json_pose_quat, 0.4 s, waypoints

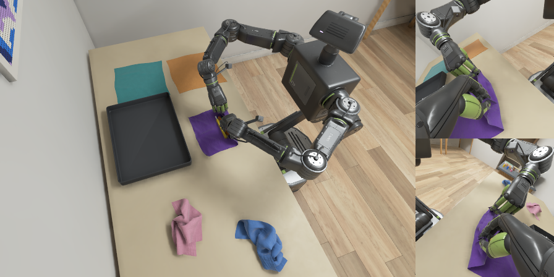R 451 -81 843, -19 1 -98, -1 100 2, 0, tips 16 44 122, 21 57 125, 4 57 124, -12 54 122, -27 56 109. L 450 59 845, -17 -2 -99, 0 100 -3, 0, tips 17 -44 122, 22 -58 126, 4 -55 124, -12 -51 122, -28 -53 109. Base. Camera 788 638 1835, -18 -49 -85, -94 33 0
{"right": {"position": [0.451, -0.081, 0.843], "rotation": [0.093, 0.005, -0.996, -0.008], "gripper": 0.000, "thumb": [0.016, 0.044, 0.122], "index": [0.021, 0.057, 0.125], "middle": [0.004, 0.057, 0.124], "ring": [-0.012, 0.054, 0.122], "little": [-0.027, 0.056, 0.109]}, "left": {"position": [0.450, 0.059, 0.845], "rotation": [0.084, -0.003, -0.996, 0.013], "gripper": 0.000, "thumb": [0.017, -0.044, 0.122], "index": [0.022, -0.058, 0.126], "middle": [0.004, -0.055, 0.124], "ring": [-0.012, -0.051, 0.122], "little": [-0.028, -0.053, 0.109]}, "base": [0.000, 0.000, 0.000]}

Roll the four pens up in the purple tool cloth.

{"right": {"position": [0.462, -0.079, 0.841], "rotation": [0.174, 0.020, -0.985, -0.002], "thumb": [0.018, 0.056, 0.117], "index": [0.020, 0.048, 0.122], "middle": [0.004, 0.055, 0.123], "ring": [-0.013, 0.055, 0.122]}, "left": {"position": [0.462, 0.060, 0.843], "rotation": [0.163, -0.022, -0.986, 0.010], "thumb": [0.017, -0.056, 0.117], "index": [0.020, -0.047, 0.121], "middle": [0.004, -0.051, 0.123]}, "base": [0.001, 0.000, 0.000]}
